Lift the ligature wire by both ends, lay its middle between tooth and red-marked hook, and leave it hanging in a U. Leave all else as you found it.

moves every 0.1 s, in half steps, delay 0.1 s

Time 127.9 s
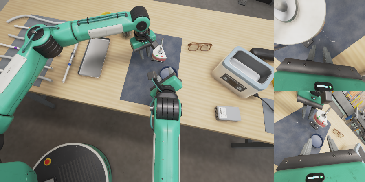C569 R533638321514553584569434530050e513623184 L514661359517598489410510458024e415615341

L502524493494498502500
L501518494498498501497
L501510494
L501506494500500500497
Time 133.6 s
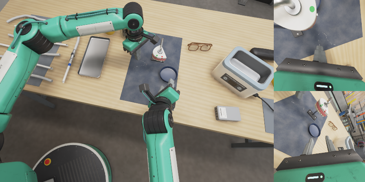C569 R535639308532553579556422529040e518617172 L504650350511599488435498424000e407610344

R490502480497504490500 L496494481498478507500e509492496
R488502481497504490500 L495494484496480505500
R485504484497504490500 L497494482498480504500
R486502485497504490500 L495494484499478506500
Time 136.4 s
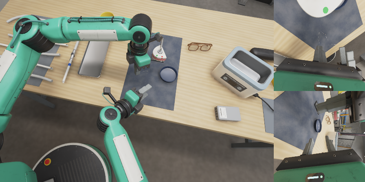C569 R516645305565540564524409533040e512613184 L503645326497598479545483413000e413603340

L504496482496478505500
L504496482498478507500
L504494482499478506500
L504494482499478506500
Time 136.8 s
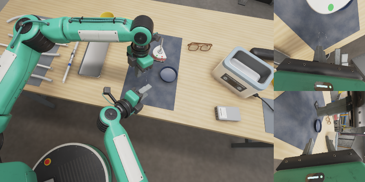C569 R516645305565540564524409533040e512614184 L504644323496597477560483422000e414603340

L504496482498478504500
L505496484498478504500
L505496484496478505500
L505496484498480507500e514494492
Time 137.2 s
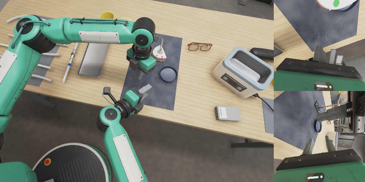C569 R516645305565540564524409533040e512613184 L505644320497597475573485433000e416603339

L506498485499482506500e514494492
L505496486498484504500e511496494
L502498489500486503500
L501498492500490503500
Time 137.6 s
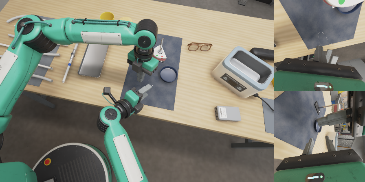C569 R516645305565540564524409533040e512613184 L507644317496596472581487443000e417601338

hold
hold
hold
R506498501499494496495
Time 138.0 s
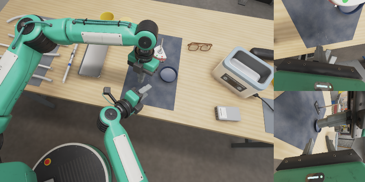C569 R516645305565540564524409533040e512613184 L507644317496596472583488446000e417601338

R512500506501490492500
R518502511501490492495
R516504515502490493500
R519506518502494496495
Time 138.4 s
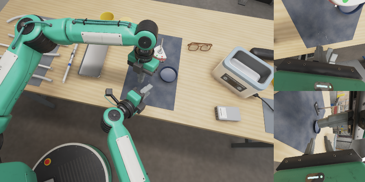C569 R519646307563537568518408534031e513615183 L507644317496596472583488446000e417601338

R518508517
R514506515502498499495
R510504510
R505502506500500500495
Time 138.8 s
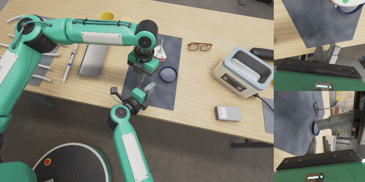C569 R523648311562535570515407534021e513617184 L507644317496596472583488446000e417601338

R501500502
hold
hold
R500496497500500500495
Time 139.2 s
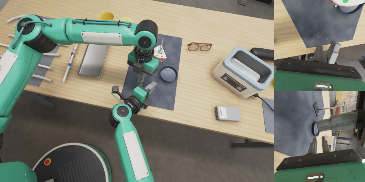C569 R523648312562536570516407534016e512617185 L507644317496596472583488446000e417601338

hold
R499496498500500500497
hold
R498498497500500500497
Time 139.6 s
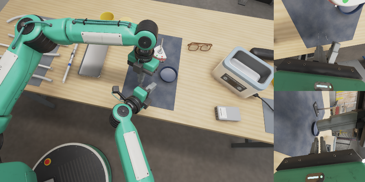C569 R523648312562536570516407534007e512616185 L507644317496596472583488446000e417601338

hold
hold
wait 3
L499498498502500499522
hold
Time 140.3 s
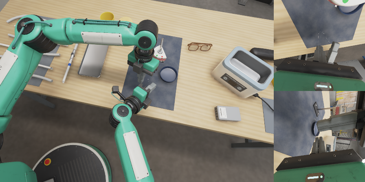C569 R523648312562536570516407534001e512616185 L507644317496596472583488446000e417601338

L500498497500500500500
hold
hold
L498496497
